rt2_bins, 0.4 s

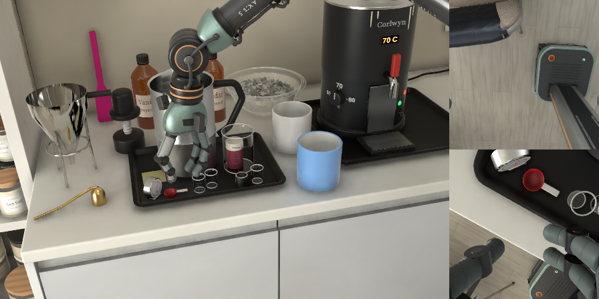R 521 -534 92, 13 1 -99, -85 -52 -12, 34, tips 0 -26 146, 12 25 147, -12 25 147. L 314 326 246, 0 0 -100, 0 -100 0, 126, tips 0 75 145, 12 -74 147, -12 -74 147. Camera 598 329 624, -16 -85 -49, -98 21 -5

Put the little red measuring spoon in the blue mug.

0 141 104 113 124 148 170 186 128 128 128 128 128 128 128 128 128 128 128 128 128 128 128 0 128 128 128 128 128 128 128 128 128
